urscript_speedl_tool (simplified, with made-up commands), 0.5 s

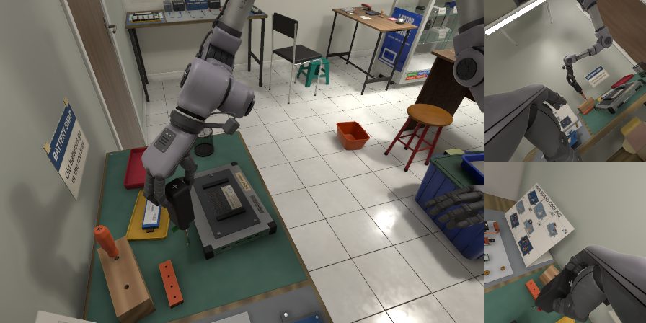R -132 404 360, -1 100 0, -69 -1 -73, 36, tips 15 21 124, 23 72 125, 5 72 125, -12 42 57, -28 39 51. L 457 497 374, -68 73 -8, 73 68 9, 96, tips 15 12 123, 26 -105 124, 5 -106 125, -16 -106 122, -40 -102 103. Base. Camera 688, 0 66 75, 100 0 0

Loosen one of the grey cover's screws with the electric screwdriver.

right: speedl(in_tool([0.054, -0.229, 0.022, 0.00, 0.00, -0.59]), a=5)
right: rq_move(200)
right: set_thumb([0.000, 0.000, 0.000])
right: set_index([0.000, 0.000, 0.000])
right: set_middle([0.000, 0.000, 0.000])
right: set_ring([0.000, 0.000, 0.000])
right: set_little([0.000, 0.000, 0.000])
left: speedl(in_tool([0.000, 0.000, 0.000, 0.00, 0.00, 0.00]), a=5)
left: rq_move(0)
left: set_thumb([0.000, 0.000, 0.000])
left: set_index([0.000, 0.000, 0.000])
left: set_middle([0.000, 0.000, 0.000])
left: set_ring([0.000, 0.000, 0.000])
left: set_little([0.000, 0.000, 0.000])
set_base([0.000, 0.000, 0.000])
